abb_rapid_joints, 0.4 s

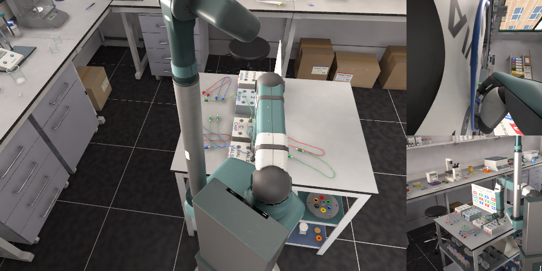R joints -35 70 113 -67 -58, 516 293 44, 76 -9 -65, 21 97 11, 0, tips 14 36 105, 18 58 109, 7 44 63. Torso joints 822. Base. Camera -366 -159 1173, 47 45 -76, 66 -75 -5
MoveAbsJ [-34.8,70.5,113.0,-66.6,-58.0], vmax, fine, tool0;
g_MoveTo 0.4;
Set_thumb [14.3,36.0,105.0];
Set_index [18.1,58.4,109.1];
Set_middle [6.8,44.4,62.6];
Set_torso [822.3];
Set_base [0.0,0.0,0.0];

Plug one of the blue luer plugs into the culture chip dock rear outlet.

MoveAbsJ [-34.7,70.3,113.1,-66.0,-58.1], vmax, fine, tool0;
g_MoveTo 0.0;
Set_thumb [19.9,51.2,96.7];
Set_index [22.3,40.1,97.5];
Set_middle [6.8,44.4,62.5];
